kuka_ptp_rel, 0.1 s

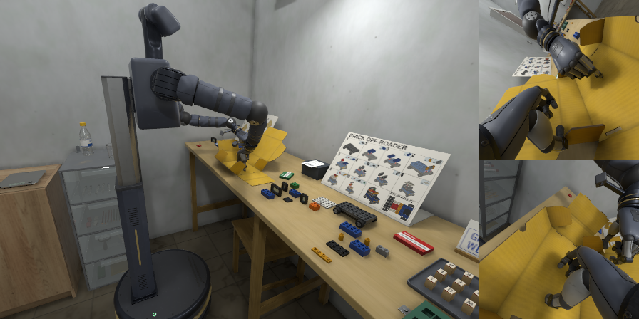R joints 73 20 -114 78 111 -27 -49, 489 11 17, 1 1 -100, 4 100 1, 40, tips 16 6 125, 16 78 125, 6 44 73, -10 41 65, -21 40 59. L joints 38 34 -47 79 86 -47 -76, 594 118 76, 37 -17 -91, -9 97 -22, 21, tips 13 -22 106, 17 -72 107, 6 -44 74, -10 -40 66, -21 -39 60. Torso joints 851. Base. Camera -94 -1082 477, 44 84 -32, 89 -45 3

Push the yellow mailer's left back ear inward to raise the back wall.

R: PTP_REL {A1 -0.01, A2 -0.03, A3 0.02, A4 -0.05, A5 0.02, A6 -0.03, A7 -0.02}
R: GRIP(48.0)
L: PTP_REL {A1 -1.63, A2 1.40, A3 -0.13, A4 2.93, A5 -0.44, A6 0.61, A7 -1.16}
L: GRIP(23.0)
L: SET_thumb({thumb_x 1.3, thumb_y 0.1, thumb_z -0.1})
